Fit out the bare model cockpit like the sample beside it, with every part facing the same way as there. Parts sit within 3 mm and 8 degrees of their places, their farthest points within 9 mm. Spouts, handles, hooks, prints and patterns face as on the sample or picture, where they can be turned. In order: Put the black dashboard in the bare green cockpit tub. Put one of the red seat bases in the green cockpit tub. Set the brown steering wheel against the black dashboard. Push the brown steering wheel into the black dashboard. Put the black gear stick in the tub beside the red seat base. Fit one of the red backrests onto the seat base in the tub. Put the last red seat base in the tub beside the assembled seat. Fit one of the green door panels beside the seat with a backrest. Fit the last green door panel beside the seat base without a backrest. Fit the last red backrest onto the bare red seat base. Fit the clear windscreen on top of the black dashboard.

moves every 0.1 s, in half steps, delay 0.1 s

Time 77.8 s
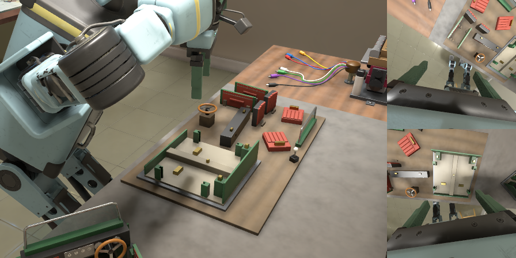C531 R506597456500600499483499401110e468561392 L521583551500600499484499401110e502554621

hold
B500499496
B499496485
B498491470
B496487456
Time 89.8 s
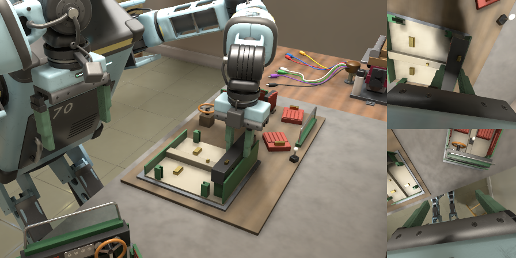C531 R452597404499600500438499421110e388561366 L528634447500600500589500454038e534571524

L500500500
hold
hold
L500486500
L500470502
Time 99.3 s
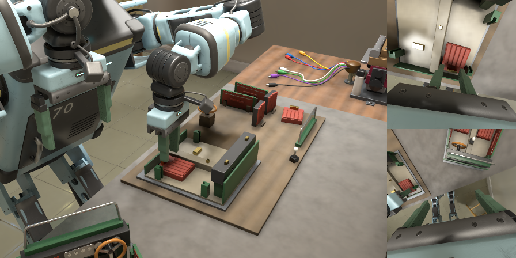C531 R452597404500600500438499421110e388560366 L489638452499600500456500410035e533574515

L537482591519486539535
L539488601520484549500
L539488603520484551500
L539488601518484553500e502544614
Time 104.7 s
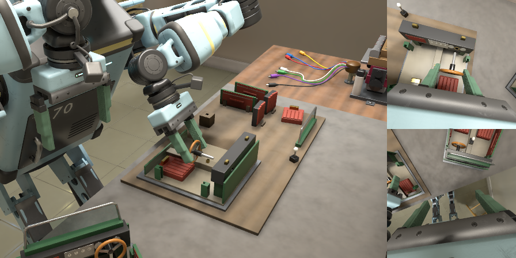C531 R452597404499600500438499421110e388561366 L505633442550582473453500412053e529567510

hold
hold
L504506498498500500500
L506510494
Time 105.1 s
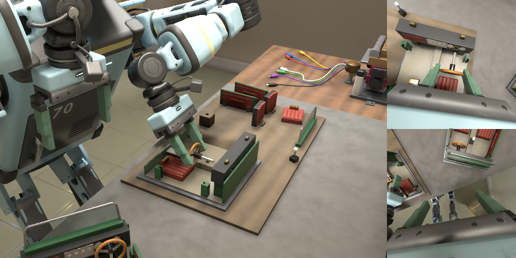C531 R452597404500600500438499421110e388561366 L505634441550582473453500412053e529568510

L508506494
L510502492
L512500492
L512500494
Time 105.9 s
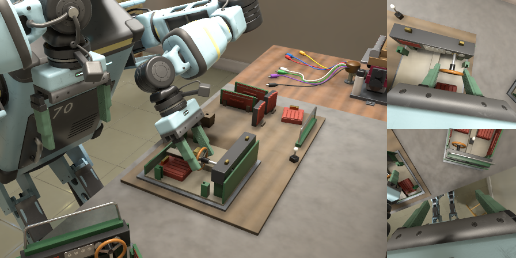C531 R452597404500600500438499421110e388561366 L509635439550582472453499412053e530570511

hold
hold
L500500500500500500510
hold
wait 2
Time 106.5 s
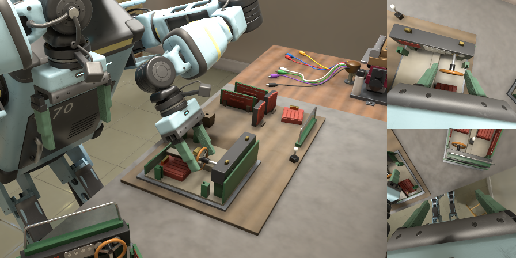C531 R452597404500600500438499421110e388561366 L509635439550582473453499412063e530570511

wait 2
L492488506
L484470509
L486446508
L492432504500496500526
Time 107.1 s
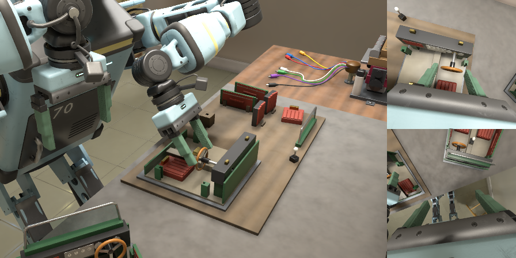C531 R452597404500600500438499421110e388561366 L507630440550582472453499412063e529568511

L506444500504474508500e484468498
L516466499507450518500e483480481
L518484497507436524500
L516494497503430526500
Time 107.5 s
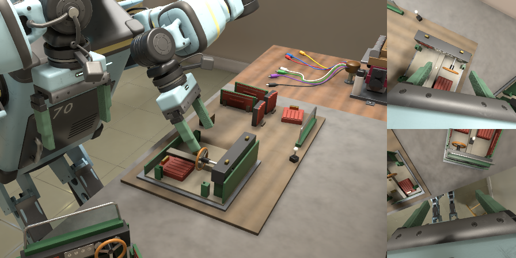C531 R452597404500600500438499421110e388561366 L509620440547587488477499403089e526562511

L514500496499430528500
L512502496497430528500
L512502494493430528500
L510502490489430526500
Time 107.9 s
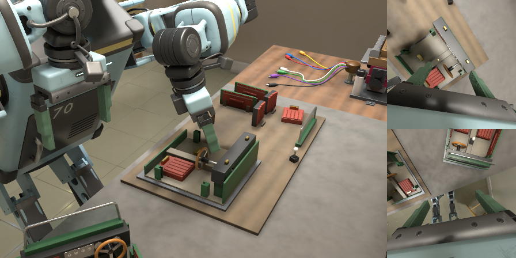C531 R452597404500600500438499421110e388561366 L512620439528596509530500405089e526565506

L512502488485430524500e510512508
L512504488483432521500e512510514
L512506488483438517500e513512520
L510508488484448513500
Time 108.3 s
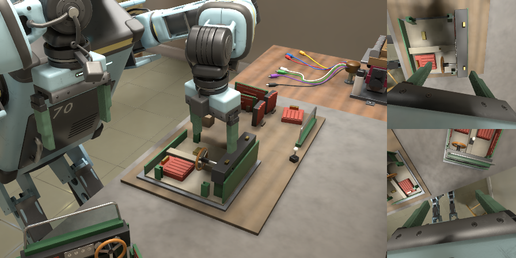C531 R452597404500600500438499421110e388560366 L514620437506600507574500433089e528568508

L506514490488466508500
L504518494494482504500
L502514498498492502500
hold
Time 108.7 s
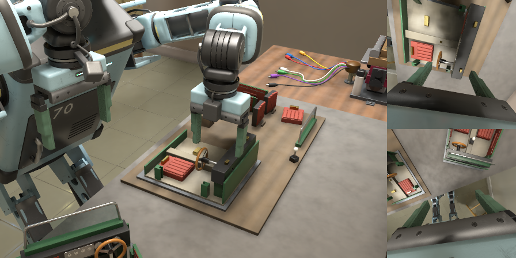C531 R452597404500600500438499421110e388561366 L516624435500600500588501452089e530571511

L500500500
hold
L500502500
L500510502
L500520502
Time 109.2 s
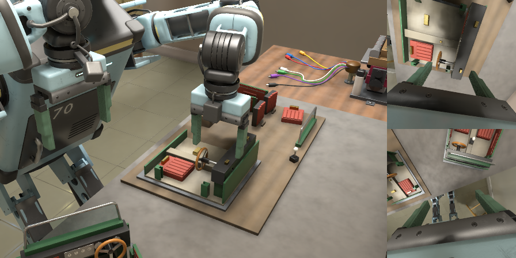C531 R452597404500600500438499421110e388561366 L516624435499600500588500452089e531571511

L500532502
L500540502
L500536500
L502526500500500500487
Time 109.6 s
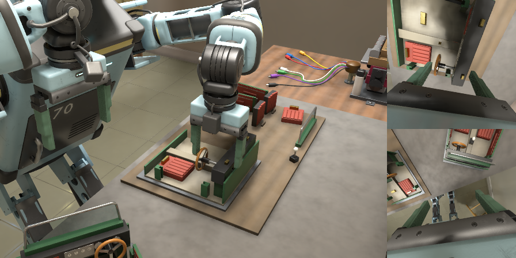C531 R452597404500600500438499421110e388561366 L516631436500600500588501452089e532574511

L500514500
L500506500500500500483
L502500498
L502500498500500500491
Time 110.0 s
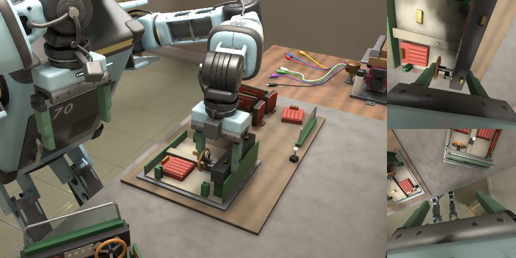C531 R452597404500600500438499421110e388561366 L516634436500600500588500452070e532576511

L506500496
L504500498500500502490
L506500496
L504500498502500500490
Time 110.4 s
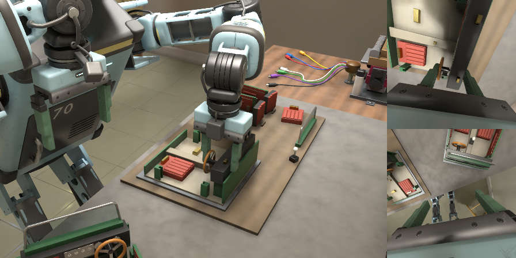C531 R452597404500600500438499421110e388561366 L518634435500600500588500453055e532576511

L504500496500500500500
L502498498
L502498498
hold
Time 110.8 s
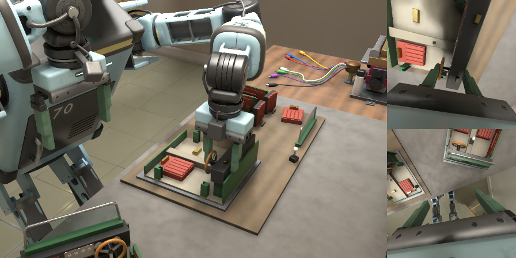C531 R452597404500600500438499421110e388561366 L518634435499600500588501453052e532577510

L502498498500500500504
L502498498500500498512
hold
hold
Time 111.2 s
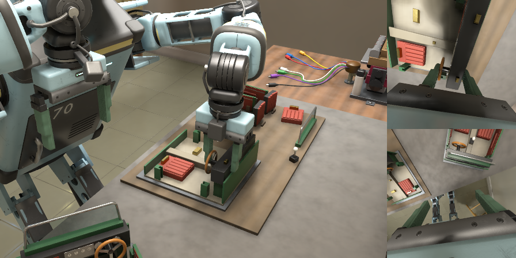C531 R452597404500600500438499421110e388561366 L518634434499600500588501453059e532577510

L500500500500500500500
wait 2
L500486500
L500468500
L502446502
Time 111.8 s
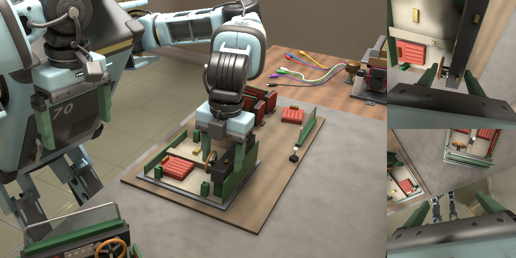C531 R452597404500600500438499421110e388561366 L519632434499600500588500453064e532576510

L510436506500502500466e492464506
L539450525500506500500
L573478546500510500500
L590504557500516500500
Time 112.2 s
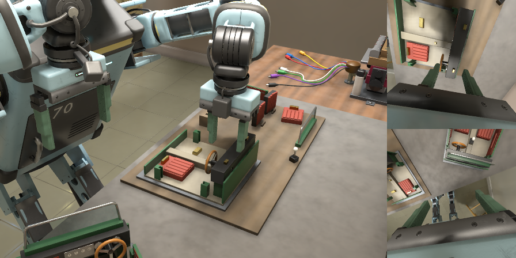C531 R452597404500600500438500421110e388560366 L522621437500600500587500451047e531570513

L592516559500520500500
L590520559500522500500
L590522557500522500500
L590522557500522498500e510516548
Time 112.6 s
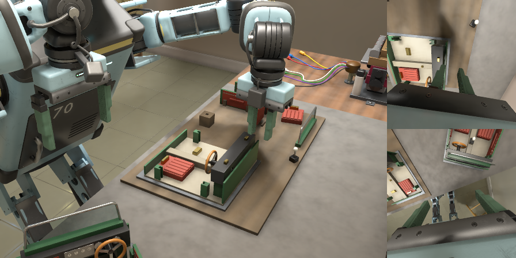C531 R452597404500600500438499421110e388561366 L542623450499600500579500439030e536575526

L590522557500522498500e509516540
L578522550500518500500e507516530
L565524540500514500500
L541524525
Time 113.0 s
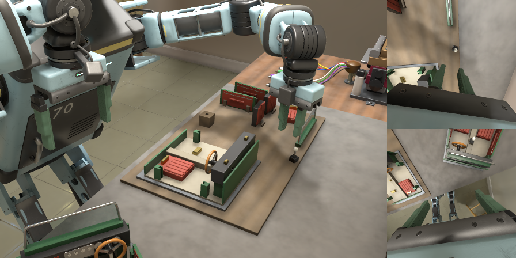C531 R452597404500600500438499421110e388561366 L561628462499600499569500427030e538579535

L520524513
L506516502
hold
hold
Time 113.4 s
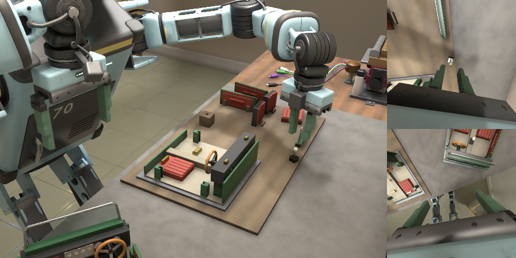C531 R452597404500600500438499421110e388561366 L567633466499600499566500425030e539582538

hold
L500514502
L498528502
L498544504502500500500
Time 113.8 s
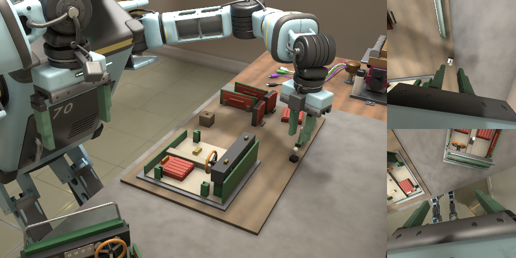C531 R452597404500600500438499421110e388561366 L567635466500600500566500425030e539582538

L498552504
L500554502
L500552500
L500540500
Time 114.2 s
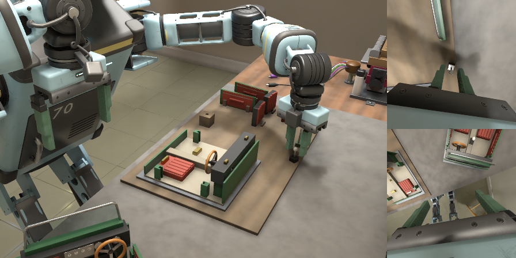C531 R452597404500600500438499421110e388561366 L567646466500600501566500425030e540587538

L500528500
L500514500
hold
hold
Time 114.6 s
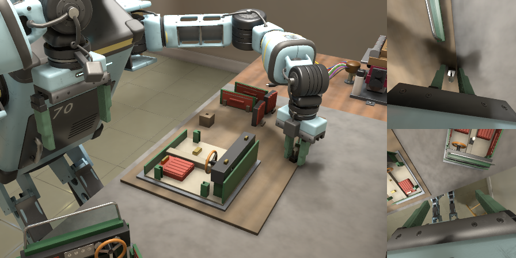C531 R452597404500600500438499421110e388561366 L567651467500600500566500425030e540590538

L500500500500500500470
hold
hold
hold
hold
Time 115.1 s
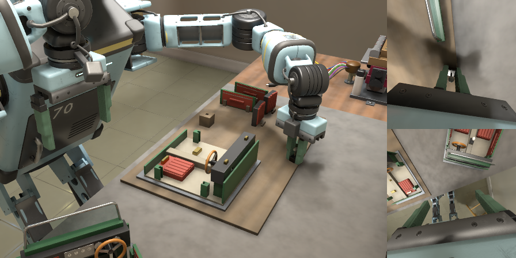C531 R452597404500600500438499421110e388561366 L567651467500600500566500425017e540590538

hold
L500484498
L498464498
L498440500e498466500
L492426500
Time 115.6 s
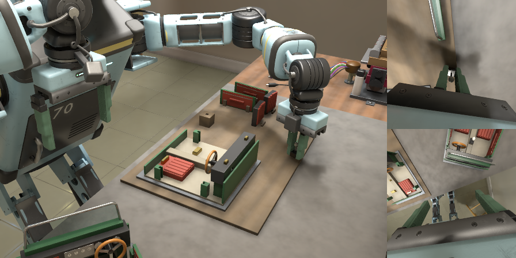C531 R452597404500600500438499421110e388561366 L567646466500600500566500425017e540588538

L462420491500496500500
L429428482500490500500
L407444475500486500500
L397460473502482502500
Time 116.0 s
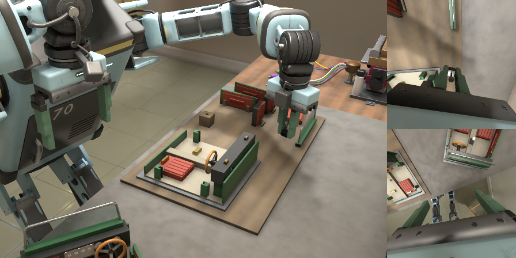C531 R452597404500600500438499421110e388561366 L556630463500600500570500429017e538580538

L395468473500480502500
L393468473500480500500
L393470473500478500500e489468468
L393476471500480502500e485464462
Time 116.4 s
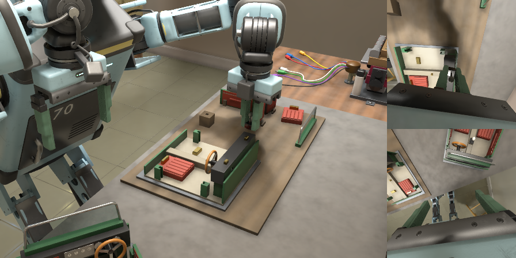C531 R452597404499600500438499421110e388561366 L532622457501600500580500440017e537574534

L401506473500480502500
L417540479500482500500
L452564487500490500500
L484576496500496502500
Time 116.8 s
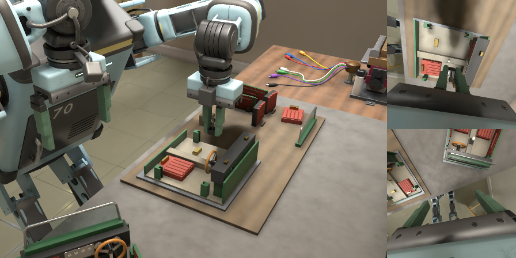C531 R452597404500600500438499421110e388561366 L513625451501600500587500451017e535570526

L500566500
L502544500
L500520500
L500506500
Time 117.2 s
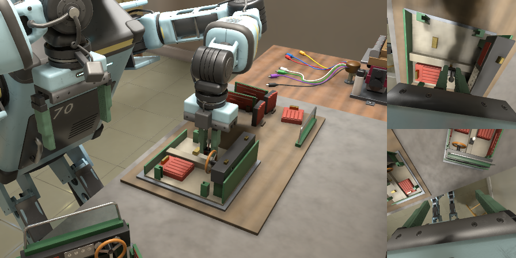C531 R452597404500600500438499421110e388561366 L512638451500600500588500452017e536577524

hold
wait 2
L500508502
L498516502
L500520502
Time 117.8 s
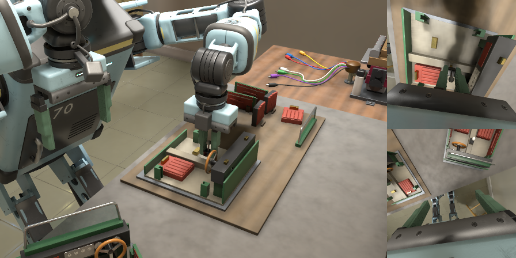C531 R452597404500600500438499421110e388561366 L512639451500600500588500452017e536578524

L500520500
L500520500
L500520500
L500526500
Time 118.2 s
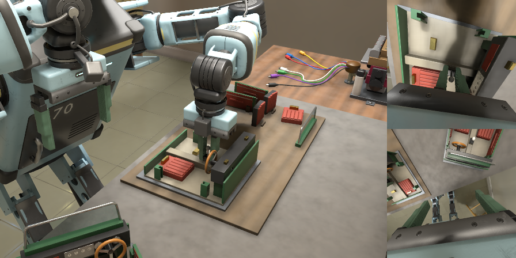C531 R452597404500600500438499421110e388561366 L512642452500600500588500452017e537579524

L500528500e500506496
L500524500
hold
hold
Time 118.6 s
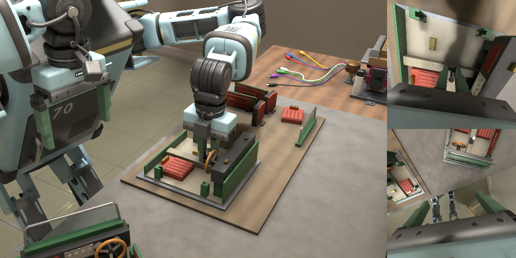C531 R452597404500600500438499421110e388561366 L512643451500600500588500452017e537579524

L500514500
L500504500500500500510
L500502500
hold
hold
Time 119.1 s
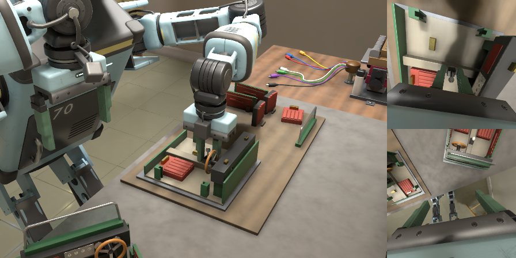C531 R452597404500600500438499421110e388561366 L512644451500600500588500452027e537579524

hold
hold
L500484500
L500466500
L500442500
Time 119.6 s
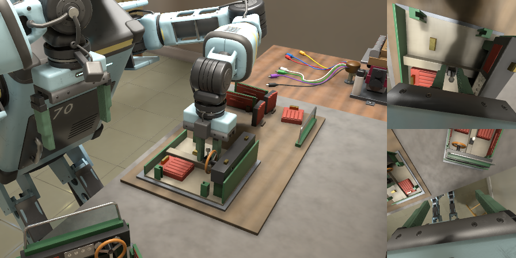C531 R452597404500600500438499421110e388561366 L512642451500600500588500452027e537579524

L504426506500498500504
L521430535
L540448567e504478576
L555474590
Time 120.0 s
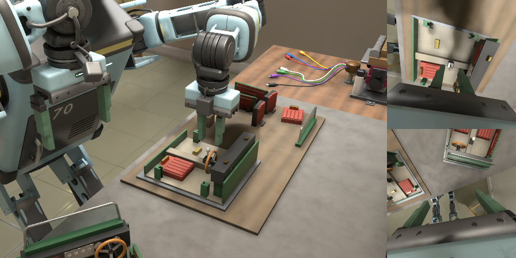C531 R452597404500600500438500421110e388561366 L514628454500600500588500453031e536573529

L559496596500498500500
L561508598
L561510596502496500500
L559510598e485526602
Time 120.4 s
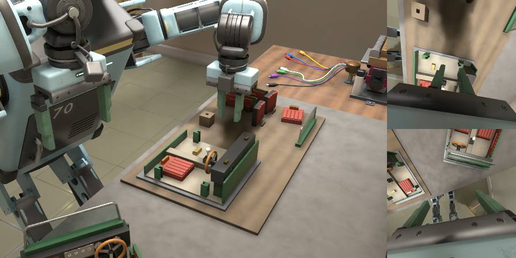C531 R452597404500600500438499421110e388561366 L526626475500600499589500454031e537575552

L559508598500498500500e477524597
L561506596500498500500e473528591
L559508594500498500500e469526581
L553512586502498500500
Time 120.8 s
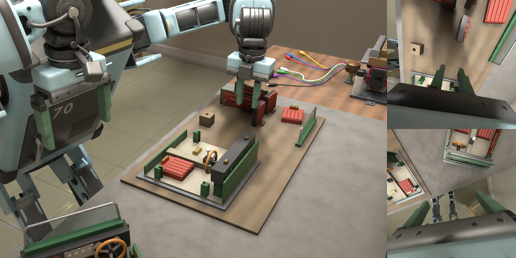C531 R452597404500600500438500421110e388561366 L540627497500600499590500456031e532582573

L546514571502498500500
L531518547
L513522522
L506516506
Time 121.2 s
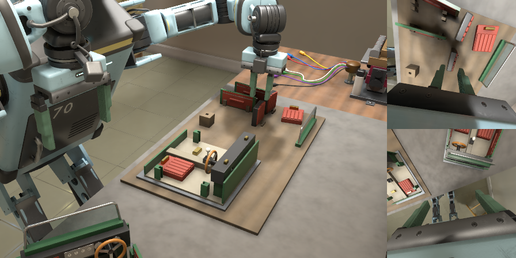C531 R452597404500600500438499421110e388561366 L549631513500600500590500457031e527587585

L502506502
hold
hold
L498510500
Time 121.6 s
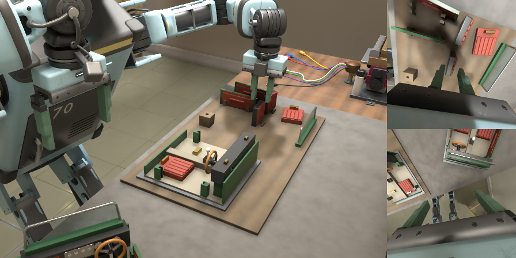C531 R452597404500600500438499421110e388561366 L550633514500600500590500457031e526588586

L498522502500502500500
L500532502500504500500
L500536500
L500532500
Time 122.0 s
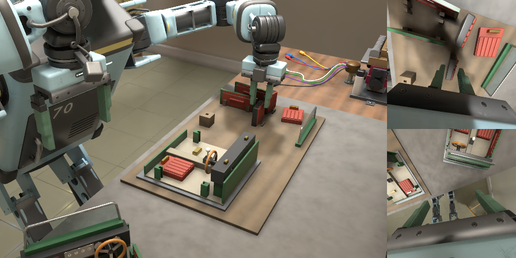C531 R452597404500600500438499421110e388561366 L550638514500600501589500455031e526589587

L500524500
L500512500
L500504500
hold
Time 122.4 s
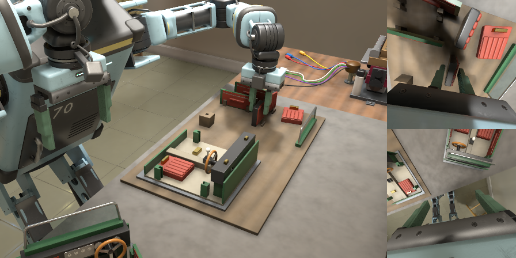C531 R452597404500600500438499421110e388561366 L550642514500600501589500455031e526590587

L500500500500500500469
hold
hold
hold
hold
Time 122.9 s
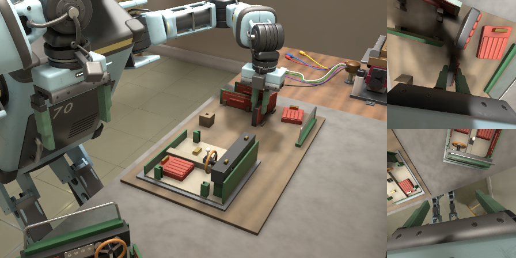C531 R452597404500600500438499421110e388561366 L550642514500600501589500455018e526590587

hold
L496488496
L488476490
L471474473
L453478455e517482469
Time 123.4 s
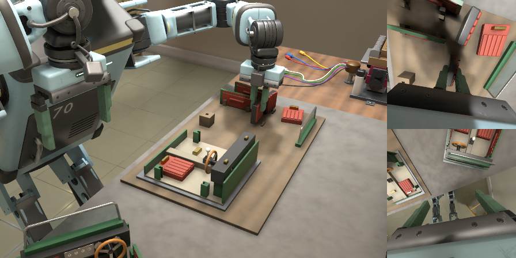C531 R452597404500600500438499421110e388561366 L548639512500600500590500455018e526590586

L440478438500502500500e523474453
L428478430e526470443
L422480426e526466435
L424480424e526470421
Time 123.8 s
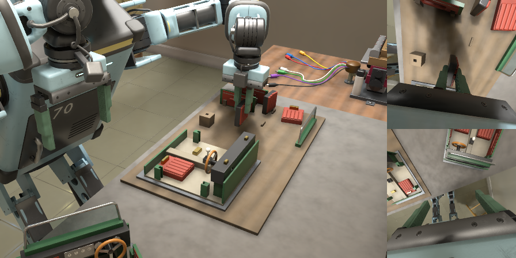C531 R452597404499600500438499421110e388561366 L534634498500600501589500454018e531584577

L424480424e523468415
L422480426500502502500
L424480426
L424480424
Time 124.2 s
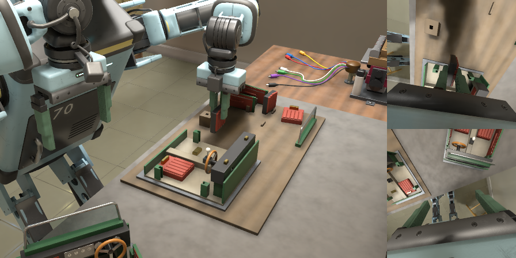C531 R452597404499600500438499421110e388561366 L517630481500600501589500454018e536577558

L424480424e497462400
L424480426498502500500
L426480426
L426486426
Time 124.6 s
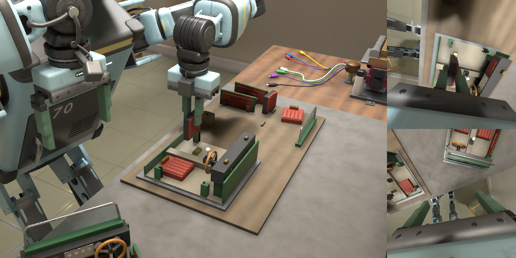C531 R452597404499600500438499421110e388560366 L500625464500600500588500453018e536569536

L436498436
L452512450e478492433
L475524471
L492528492
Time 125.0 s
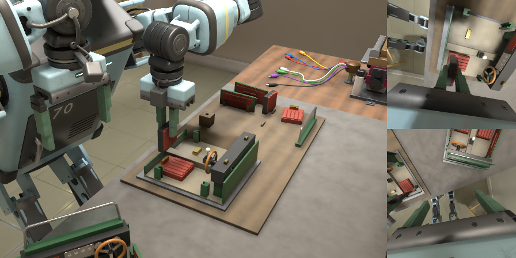C531 R452597404499600500438499421110e388561366 L487626451500600500588500453017e531566516

L500520500
hold
hold
hold
L500506500
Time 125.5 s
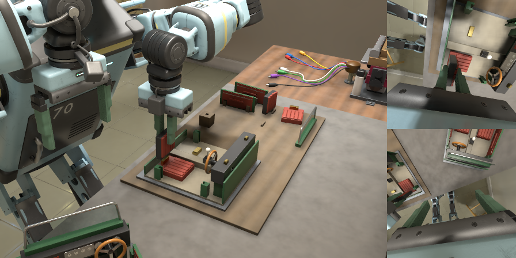C531 R452597404500600500438499421110e388561366 L487629451500600500588500453017e531568514

L498514500502502498500
L498518500
L498516500500500500500
L500514500
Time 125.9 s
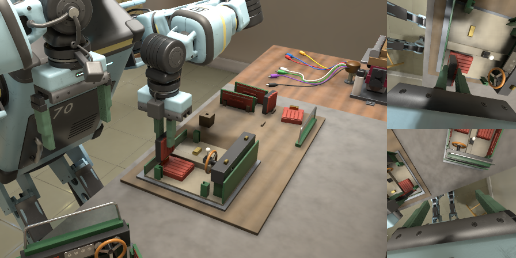C531 R452597404500600500438499421110e388561366 L487632451500600501588500452017e531569513

L502516500
L500518500
L500520500
L500522500
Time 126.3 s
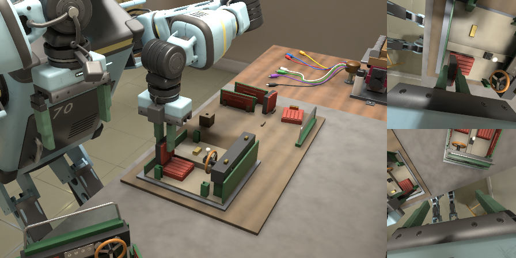C531 R452597404500600500438499421110e388561366 L487635451500600500588500453017e531571513

L500522500
L500524500
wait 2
L500514500
L500504500500500500510
